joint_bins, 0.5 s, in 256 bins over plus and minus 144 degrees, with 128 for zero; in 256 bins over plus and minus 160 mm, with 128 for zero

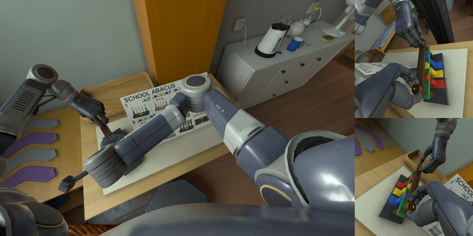R joints -20 77 -92 100 40 -95 96, 294 181 190, 0 -1 -100, 92 38 0, 21, tips 16 29 124, 24 64 125, 6 65 125, -10 42 56, -22 42 51. L joints 52 73 -79 68 106 -103 -102, 460 270 189, 0 0 -100, 52 85 0, 20, tips 16 -27 124, 24 -63 125, 5 -63 125, -10 -41 57, -22 -41 51. Torso joints 622. Base. Head -11 57. Camera 102 -10 689, 53 -11 -84, -20 -98 0

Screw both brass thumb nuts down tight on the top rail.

140 131 125 132 135 153 96 89 128 121 128 128 134 128 128 134 128 127 127 130 128 126 130 140 124 128 141 124 144 156 93 127 135 128 128 120 128 128 121 128 127 129 130 128 127 131 127 128 128 128 128 128
